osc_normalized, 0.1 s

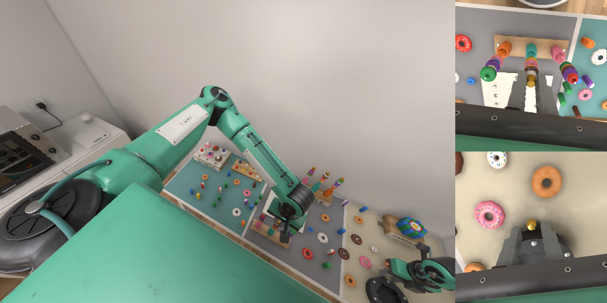R 455 -486 35, 1 0 -100, 4 -100 0, 27. L 382 -42 173, 1 0 -100, 10 99 0, 13. Base. Camera 124 36 791, 58 33 -75, 49 -87 0

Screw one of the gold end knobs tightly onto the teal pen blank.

[0.000, 0.000, 0.000, 0.000, 0.000, 0.000, 0.51, -0.003, -0.002, -0.005, 0.001, -0.007, -0.348, 0.86, 0.000, 0.000, 0.000]
